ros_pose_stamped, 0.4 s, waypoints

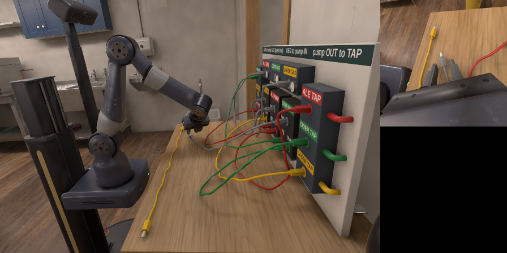R 396 173 45, -27 66 -71, 93 37 0, 31. Base. Camera 489 -757 404, -10 94 -34, 99 7 -10
pose: {position: {x: 0.3956, y: 0.1727, z: 0.0446}, orientation: {x: -0.517, y: -0.765, z: -0.215, w: 0.319}}
gripper: {position: 0.0308}
base: {forward: 0.0000, left: 0.0000, turn_left: 0.000}

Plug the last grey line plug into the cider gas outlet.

pose: {position: {x: 0.3868, y: 0.1883, z: 0.0171}, orientation: {x: -0.505, y: -0.774, z: -0.211, w: 0.319}}
base: {forward: 0.0001, left: 0.0000, turn_left: 0.000}
